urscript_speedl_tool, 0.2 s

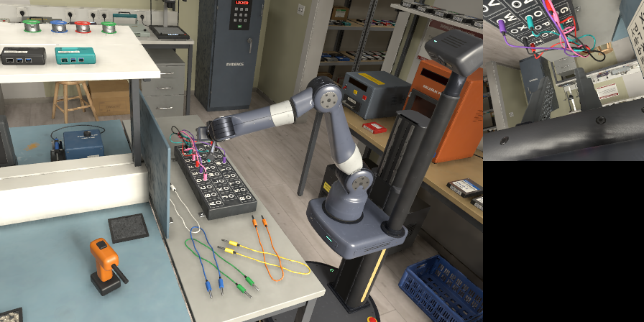R -56 672 1249, -28 58 77, -94 -2 -33, 31. Base. Camera 924, 6 52 85, 99 -12 0

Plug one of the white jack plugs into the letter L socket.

speedl(in_tool([0.061, 0.088, 0.046, -0.12, 0.28, -0.07]), a=5)
rq_move(187)
set_base([0.000, 0.000, 0.00])
